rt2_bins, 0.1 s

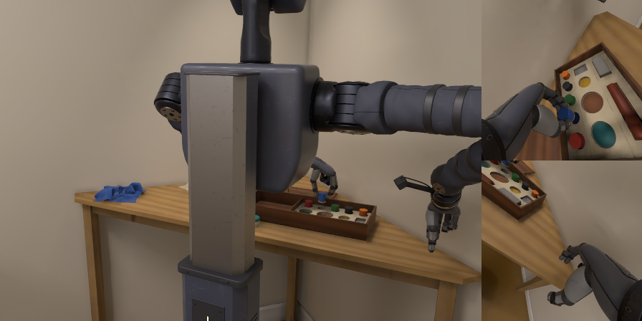R 291 -408 92, 0 0 -100, 100 0 0, 71, tips 15 4 124, 24 90 125, 6 90 125, -10 41 66, -21 39 60. L 572 -40 82, 0 1 -100, -25 97 1, 19, tips 16 -28 124, 24 -63 125, 7 -62 125, -10 -43 56, -22 -42 51. Base. Camera -849 -402 550, 87 42 -24, 44 -90 1

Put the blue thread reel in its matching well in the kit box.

0 128 128 128 128 128 128 68 128 128 128 128 128 128 128 128 128 128 128 128 128 128 128 128 128 126 128 128 128 243 128 128 128 128 128 128 128 128 128 128 128 128 128 128 128 128 128 128
